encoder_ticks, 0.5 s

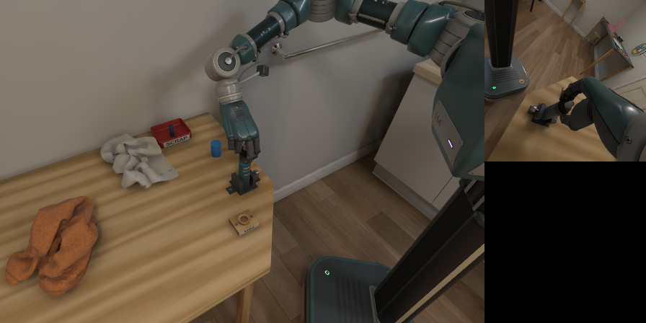R joints 95 34 -112 85 -45 66 90, 494 -48 926, -1 0 -100, -57 82 1, 21, tips 7 29 123, 24 66 125, 7 66 125, -10 43 56, -22 42 51. Torso joints 707. Base. Camera 435 525 1469, 8 -70 -71, -99 -15 4
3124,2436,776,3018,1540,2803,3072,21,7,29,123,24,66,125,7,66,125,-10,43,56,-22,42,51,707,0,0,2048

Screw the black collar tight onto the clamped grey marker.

3126,2439,775,3025,1536,2800,3073,7,12,34,123,23,63,124,6,63,124,-10,43,55,-21,41,51,707,0,0,2048
